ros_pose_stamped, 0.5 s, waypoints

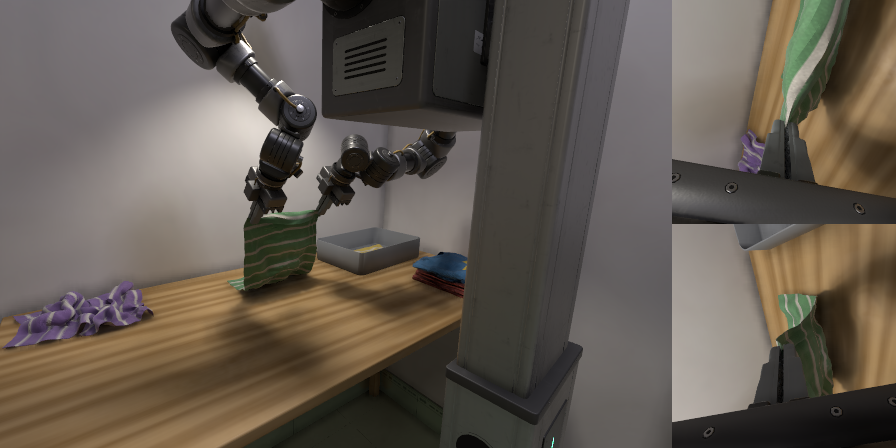R 471 -109 232, 63 -1 -78, -78 0 -63, 2. L 472 105 233, 62 -1 -78, -78 0 -62, 2. Base. Camera -257 497 391, 72 -66 -21, -67 -74 2
right_pose: {position: {x: 0.4714, y: -0.1093, z: 0.2319}, orientation: {x: -0.665, y: 0.668, z: -0.237, w: 0.233}}
right_gripper: {position: 0.0024}
left_pose: {position: {x: 0.4721, y: 0.1054, z: 0.2331}, orientation: {x: -0.666, y: 0.669, z: -0.234, w: 0.232}}
left_gripper: {position: 0.0024}
base: {forward: 0.0000, left: 0.0000, turn_left: 0.000}

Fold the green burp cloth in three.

right_pose: {position: {x: 0.4075, y: -0.1054, z: 0.1819}, orientation: {x: -0.675, y: 0.679, z: -0.203, w: 0.203}}
right_gripper: {position: 0.0000}
left_pose: {position: {x: 0.4082, y: 0.1094, z: 0.1831}, orientation: {x: -0.676, y: 0.678, z: -0.205, w: 0.204}}
left_gripper: {position: 0.0000}
